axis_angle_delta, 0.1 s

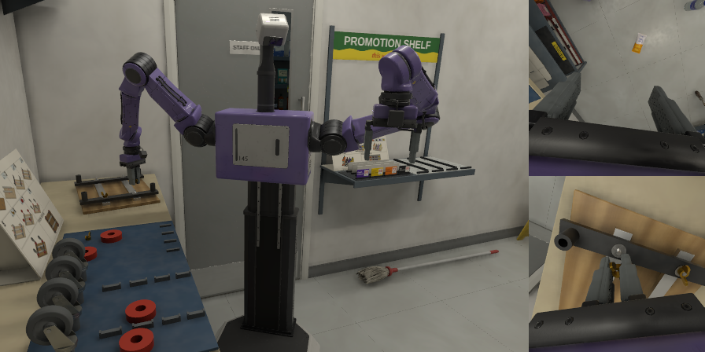R 9 -572 92, -1 0 -100, 95 -31 0, 14. L 437 392 357, 0 0 -100, 0 100 0, 94. Base. Camera 1355 276 550, -94 -20 -27, -21 98 2

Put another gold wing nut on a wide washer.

right position: 0.5 0.6 -1.4; gripper: 0.0
left position: 0.0 0.0 0.0; rotation: 0.14 -0.99 0.01 0.1
base: 0.0 0.0 0.0
